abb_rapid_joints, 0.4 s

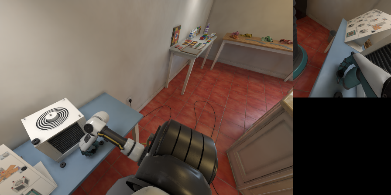R joints 9 11 105 45 -94 -58, 420 -188 26, 0 0 -100, 37 93 0, 18, tips 15 26 124, 24 60 125, 7 60 125, -10 43 56, -22 41 51. Torso joints 355. Base. Head -64 42. Camera 43 -79 702, 31 -67 -68, -90 -44 3
MoveAbsJ [8.7,11.4,105.4,45.1,-93.6,-57.6], vmax, fine, tool0;
g_MoveTo 18.3;
Set_thumb [14.6,26.5,124.2];
Set_index [23.6,59.9,125.0];
Set_middle [6.6,59.6,125.4];
Set_ring [-10.0,43.1,55.9];
Set_little [-21.7,41.5,51.0];
Set_torso [355.4];
Set_base [0.0,0.0,0.0];
Set_head [-63.9,42.0];

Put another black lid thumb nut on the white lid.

MoveAbsJ [8.5,11.3,104.2,45.0,-93.3,-58.1], vmax, fine, tool0;
g_MoveTo 3.4;
Set_thumb [15.6,40.5,120.3];
Set_index [22.6,52.9,123.0];
Set_middle [6.2,52.6,122.4];
Set_ring [-10.1,43.4,55.7];
Set_little [-21.1,40.6,51.8];
Set_torso [379.9];
Set_base [-0.1,0.0,0.0];
Set_head [-63.8,42.0];
